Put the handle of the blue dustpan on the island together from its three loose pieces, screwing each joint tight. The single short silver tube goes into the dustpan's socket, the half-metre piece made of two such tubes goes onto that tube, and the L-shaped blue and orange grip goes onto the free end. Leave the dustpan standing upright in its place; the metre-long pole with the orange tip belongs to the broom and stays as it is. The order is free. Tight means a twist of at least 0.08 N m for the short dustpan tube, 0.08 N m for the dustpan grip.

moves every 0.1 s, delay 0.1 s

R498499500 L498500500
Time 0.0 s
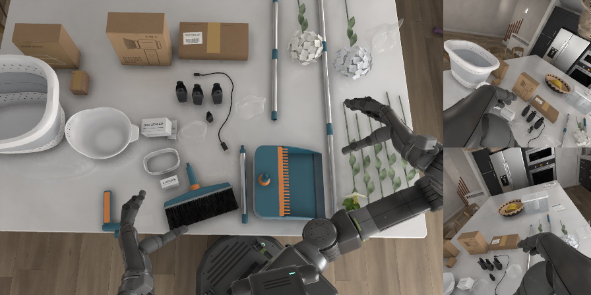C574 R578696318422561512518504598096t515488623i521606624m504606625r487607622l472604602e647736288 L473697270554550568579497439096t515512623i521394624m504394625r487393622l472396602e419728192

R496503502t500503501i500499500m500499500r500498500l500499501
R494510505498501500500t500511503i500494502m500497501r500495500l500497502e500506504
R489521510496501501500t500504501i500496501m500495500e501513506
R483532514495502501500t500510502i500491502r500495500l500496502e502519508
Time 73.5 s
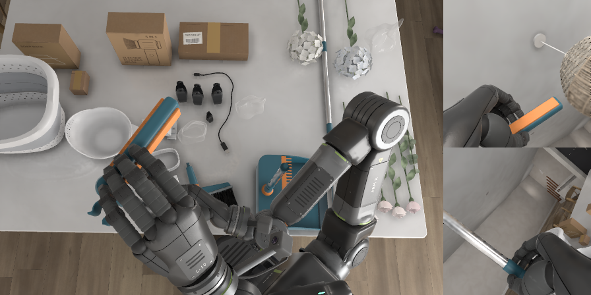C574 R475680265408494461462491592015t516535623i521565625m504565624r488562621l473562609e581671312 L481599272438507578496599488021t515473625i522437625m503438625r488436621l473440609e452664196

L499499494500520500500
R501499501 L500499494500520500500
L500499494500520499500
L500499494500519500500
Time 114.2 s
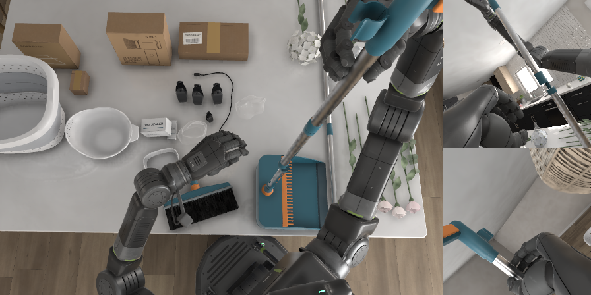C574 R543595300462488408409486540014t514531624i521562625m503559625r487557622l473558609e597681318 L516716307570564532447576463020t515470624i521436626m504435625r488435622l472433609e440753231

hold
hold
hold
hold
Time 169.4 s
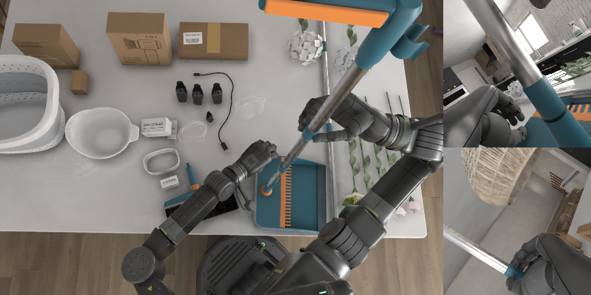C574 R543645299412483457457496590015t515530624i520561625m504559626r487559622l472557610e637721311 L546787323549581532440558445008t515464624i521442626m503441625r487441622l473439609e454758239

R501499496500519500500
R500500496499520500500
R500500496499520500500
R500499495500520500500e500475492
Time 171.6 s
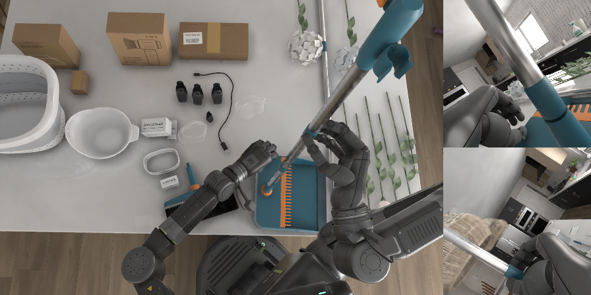C574 R544645297426482565567496574016t515529624i521560625m503559625r487559621l472557610e629669279 L546786324549581532440558445008t515464624i521442626m503441625r487441622l473439609e454758240

Rt500499500i500501500m500501500r500501500l500502500
Rt500499500i500502500m500502500r500502500l500503500
Rt500499500i500503500m500503500r500503500l500503500
Rt500496500i500505500m500506500r500506500l500506500
Rt501498500m500506500r500506500l500510500
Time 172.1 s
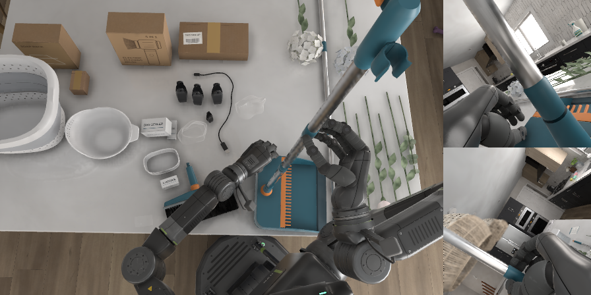C574 R544645297426482565567496574021t514526624i522563625m503562625r487562622l472560610e629669279 L546786323549581532440558445008t515464624i521442626m503441625r487441622l473439609e454758240

Rt501500500l500508500
Rm501502500l500505500 Lt498511502
R498500500500499500500t500499500i499503500m501503500r500503500l500504500
R499500502500492500500t500494500i499508500m500507500r500507500l500508500
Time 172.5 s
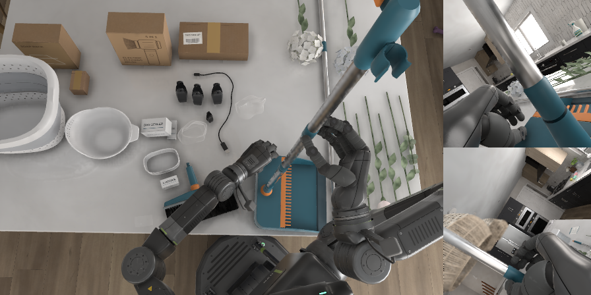C574 R544645297426482565567496574027t515525624i522567625m504568625r487568621l473569610e629669279 L546786323549581532440558445008t515464624i521442626m503441625r487441622l473439609e454758240

R500499503500483499500m500506500
R501499505500475500500m500504500
R501500507500470500500
R500500507500468500500 Lt499511502
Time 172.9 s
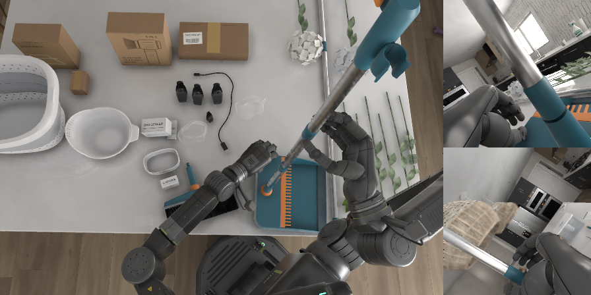C574 R544645297411483542544496590039t515520624i521574625m504574625r487574622l473577610e635680289 L546786323549581532440558445008t515465624i521442626m503441625r487441622l473439609e454758240

R498500507500467499500
R497500506501467500500
R497499506501467500500
R497500506500468500500
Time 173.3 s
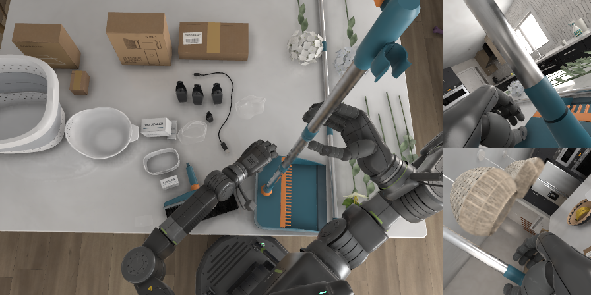C574 R544645298402483496496496600040t515520624i521575625m504574625r487574622l473577610e638706305 L546786324549581532440558445008t515465624i521442626m503441625r487441622l473439609e454758240

R496500506500468500500
R495500506500467500500
R494499505500467499500 Lt498510501
R494499505500467499500
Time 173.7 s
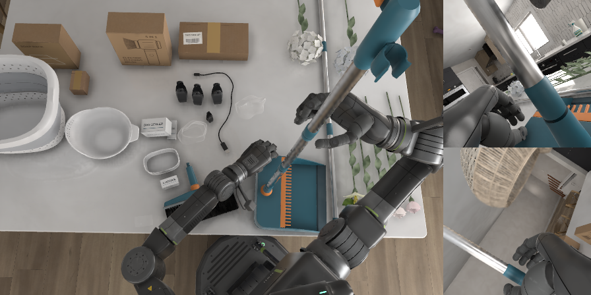C574 R543645299415483451451496587040t515520624i521575625m504574625r487574622l473577610e637721311 L546786324549581532440558445008t515465624i521442626m503441625r487441622l473439609e453758240

R494499504500467500500
R493499503500467500500
R492499502500468500500
R492499501500468500500e485472507 Lt498509502
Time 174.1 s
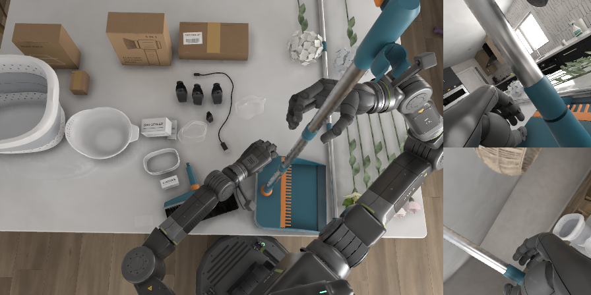C574 R543645300447483417416497554040t515520624i521575625m504574625r487574622l473577610e635718312 L546787324549581532440558445009t515465623i521442626m503441625r487441622l473439609e453758239

R492499500501467500500e478471511
R493499499500467501500e473470512
R493499498500467501500 Lt498509503
R493499498500467501500
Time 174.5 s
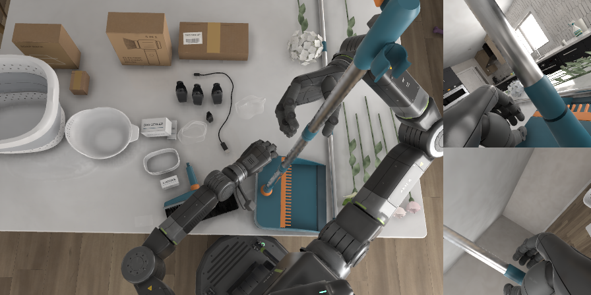C574 R542645299492483402400496509040t515520624i521575625m504574625r487574622l473577610e627705316 L546787324549581532440558445008t515465623i521442626m503441625r487441622l473439609e453758239

R493499497500467500500t500502500i500498500m500498500r500498500l500499500
R493500496500467500500t500505499i500499500m500499499l500498500 Lt497509502
R494500495501468500500t501510499i500497500m500498500
R495500495501472500500t500501500i501500500
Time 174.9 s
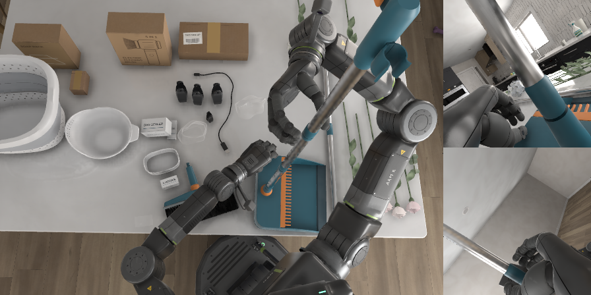C574 R541645299544483412410496456034t515524624i521573625m504573625r487573621l473575610e604692323 L546786324549581532440558445007t516464625i521442626m503441625r487441622l473439609e453758239

R497499495500478500500t500497500i500499500
R499499496500487500500t499495501 Lt497510502
hold
Lt496511501
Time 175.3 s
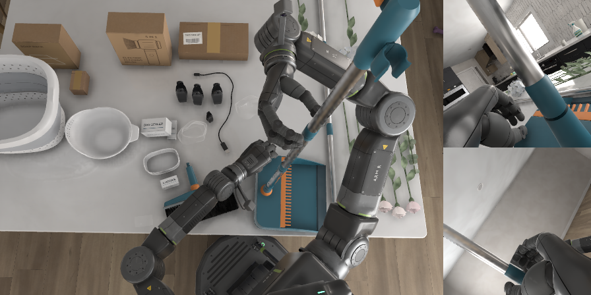C574 R541645299561483423421496439035t515522624i521572625m504572625r487573621l473575610e596689324 L546787324549581532440558445007t516464625i521442626m503441625r487441622l473439609e454758240

R500499498
Rt500504500i500498500m500497500r500497500l500499500
Rt500506500i500496501m500495500r500495500l500496500
Rt500506500m500495500
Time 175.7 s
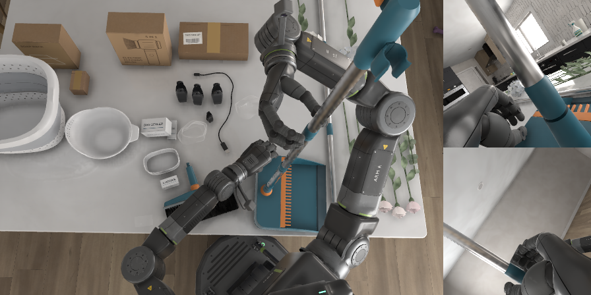C574 R541645299561483423421496439033t515523625i521571625m504570625r487571622l473575610e595689324 L546787324549581532440558445008t515465624i521442626m503441625r487441622l473439609e454758240

Rt500506500i500495500m500495500r500495500l500496500
Rt500505500i500493500m500495500r500495500l500495500
Rt500505500i500493500m500495500r500495500
Rt500500499i500494500m500495500r500495500l500495500 Lt496509502
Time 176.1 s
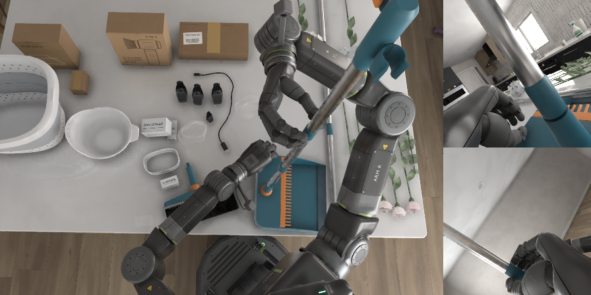C574 R541645298561483423421496439020t515529625i521564626m504564625r487564622l473569610e595689324 L546787324549581532440558445008t515465624i521442626m503441625r487441622l473439609e454758240

Ri500498499m500495499r500495500l500494500
Rt500500499m500494499r500495500l500494500
Rt501506499i500496499m500499500r500494500l500492500
Rt502517496i500490498m500498499r501498499
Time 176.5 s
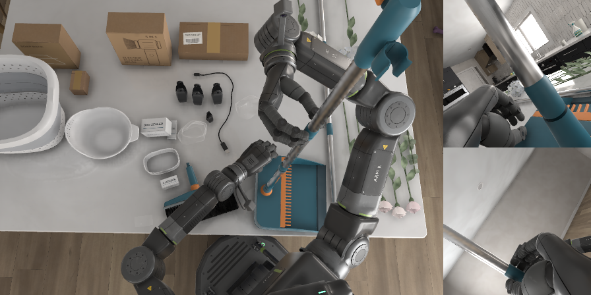C574 R541645298561483423421496439018t515527624i521562625m504559625r487559622l473562610e595689324 L546787324549581532440558445008t515464624i521442626m503441625r487441622l473439609e454758240

Rt503526492i500486496m500496498r501497499
Rt503528490i499486495m500494497r501495498
Ri499485494r500496498l500498500
Rt502526490i499484494m501493497r500495498
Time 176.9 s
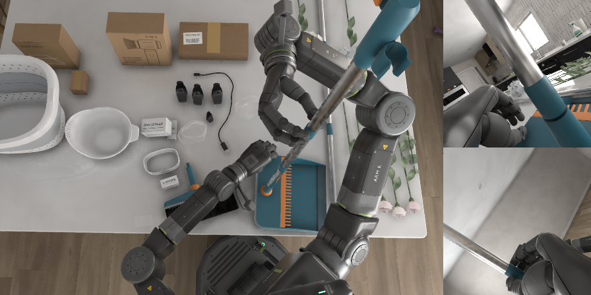C574 R541645298561483423421496439015t515530624i521560626m504560625r487559622l473557610e595689324 L546787324549581532440558445008t515464624i521442626m503441625r487441622l473439609e454758240

Rl500498499
hold
R500499499500501499500
R500499499500505499500
R501500500500510500500
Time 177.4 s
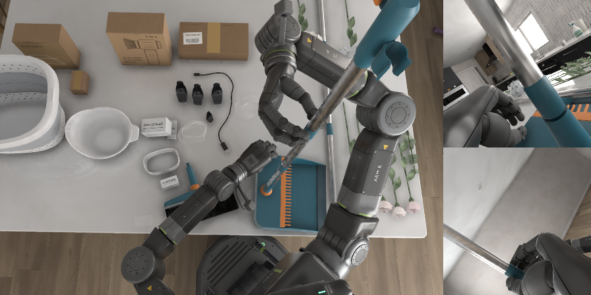C574 R541645298560482422420496440014t515530624i521560626m505559625r487559622l472556609e596689324 L546787324549581532440558445008t515464624i521442626m503441625r487441622l473439609e454758240

R502500500500515500500
R503499501501518500500
R503499501501519499500
R502499501500520499500 Lt496510503
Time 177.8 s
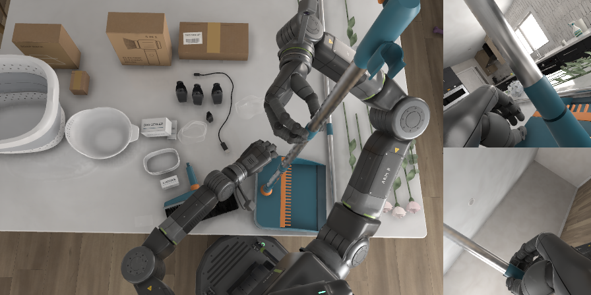C574 R541645299541483410409496459014t515530624i521560626m505559625r487559622l472556609e604692322 L546787324549581532440558445008t515464624i521442626m503441625r487441622l473439609e454758240

R503499500500520500500
R503499500500520500500
R503499500500520500500
R503500500500520499500 Lt497511501
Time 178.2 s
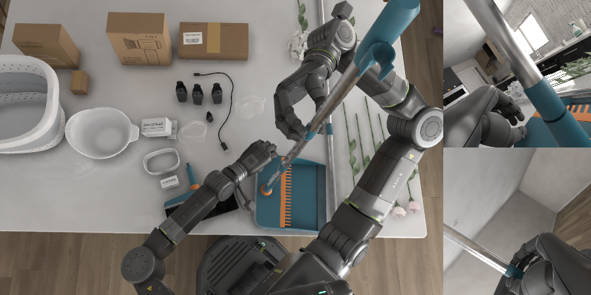C574 R541645299513482402401496488014t515530624i521560626m505559625r487559622l472556609e616697319 L546786323549581532440558445007t514464625i521442626m503441625r487441622l473439609e453758240

R503499500500520499500
R503499499500519499500
R503499499500519500500 Lt498511501
R502499499501520500500
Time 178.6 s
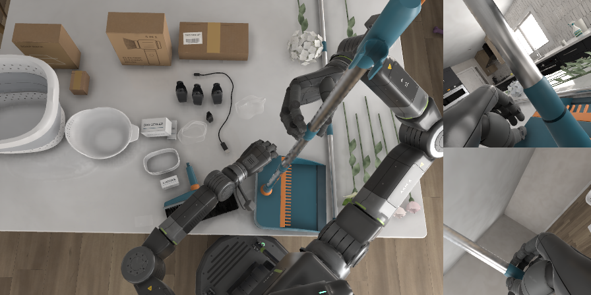C574 R542645299485482403401496516014t515530624i521560626m505559625r487559622l472556609e627705316 L546786324549581532440558445008t514464624i521442626m503441625r487441622l473439609e454758240

R502499499500520499500t501526491i499484494m500494498r501495498l501499500 Lt498511502
R503500498500520499500
R503500497500519499500
R502500498500519499500 Lt498511502
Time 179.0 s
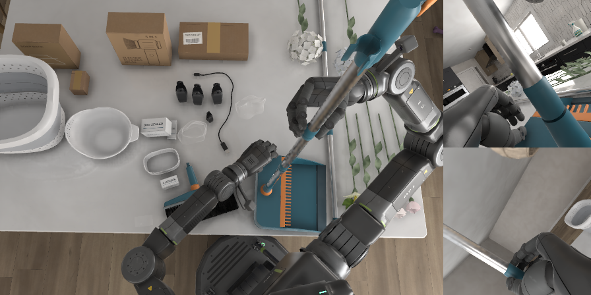C574 R542645299457483412411496545014t515530624i521560626m504559626r487559622l473556609e633713313 L546787324549581532440558445008t515464624i521442626m503441625r487441622l473439609e454758239

R502499498500520499500
R502499497500520499500
R502500497500520500500
R501500498500519500500
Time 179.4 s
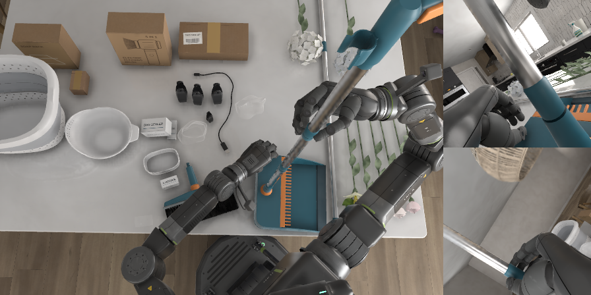C574 R542645299433483428427496569014t515530624i521560626m504559626r487559622l473556609e636720312 L546787324549581532440558445008t515464624i521442626m503441625r487441622l473439609e454758239

R501499497500519499500 Lt499511502
R501499497500520499500
R501499497500520500500
R501499497499520500500
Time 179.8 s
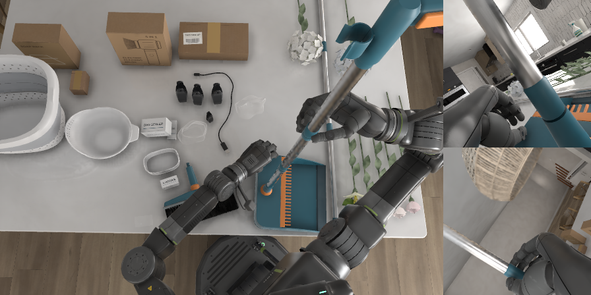C574 R543645299415483450450495587014t515530625i521560626m504559626r487559622l473556609e637721311 L546787324549581532440558445008t515464624i521442626m503441625r487441622l473439609e454758239

R501499496499520500500
R500499496500520500500
R500499496500519500500
R500499496499519500500e501479493
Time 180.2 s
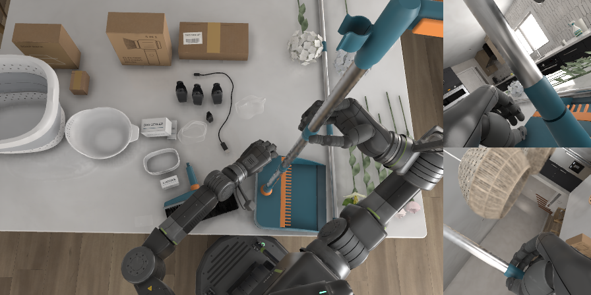C574 R543645299404483477478495597014t515530625i521560626m504559626r487559622l473556609e638716309 L546787324549581532440558445008t515464624i521442626m503441625r487441622l473439609e454758239

R500499496499519500500
R500499496500520500500
R500499496500520500500
R499499496500519500500
